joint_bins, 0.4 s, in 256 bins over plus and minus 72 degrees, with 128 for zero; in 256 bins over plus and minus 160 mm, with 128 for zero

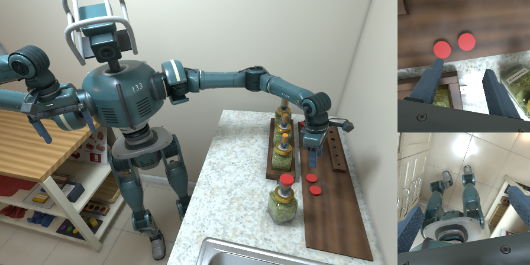R joints 144 41 -102 110 -44 99 -111, 321 -147 396, 0 0 -100, 0 -100 0, 110. L joints 80 73 -72 69 -101 88 32, 487 582 161, 15 10 -98, 59 -81 0, 52. Torso joints 485. Base. Camera 937 92 761, -77 16 -61, 29 95 -11

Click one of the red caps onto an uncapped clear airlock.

128 128 128 128 128 128 128 255 122 113 120 101 133 115 114 120 128 128 128 128
